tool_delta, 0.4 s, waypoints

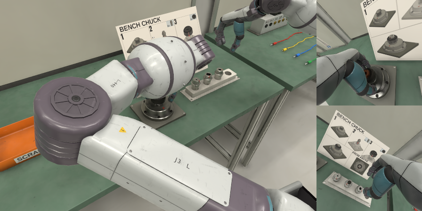R 294 457 843, 0 100 0, -56 0 83, 45, tips 21 25 153, 30 91 155, 6 91 154. L 25 584 662, 0 100 0, 95 0 -30, 67, tips 22 -15 153, 30 -102 154, 6 -102 154. Camera 669, 2 69 72, 100 -3 0

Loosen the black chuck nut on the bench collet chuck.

R500500500500500500501t500500500i500500500m500500500 L498498499501501591499t500500500i500501500m500501500
